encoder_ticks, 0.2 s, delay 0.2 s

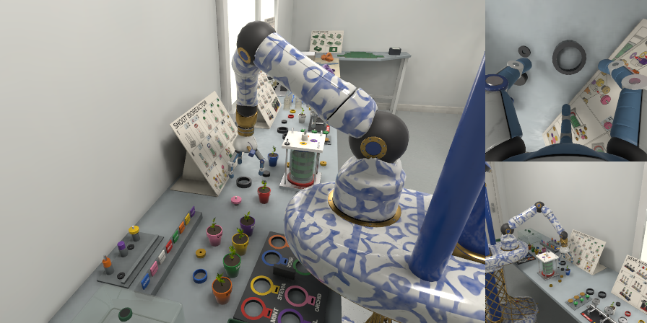R joints 4 55 -36 99 51 42 -79, 494 -236 48, 6 2 -100, 98 19 7, 111, tips 0 -66 146, 54 31 146, -54 31 147. Torso joints 592. Base. Camera 60 607 602, 40 -78 -48, -89 -45 -2
2093,2673,1639,3170,2632,2525,1148,111,0,-66,146,54,31,146,-54,31,147,592,0,0,2048

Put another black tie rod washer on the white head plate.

2084,2673,1628,3173,2618,2531,1160,80,0,-54,146,38,22,146,-38,22,146,592,0,0,2048
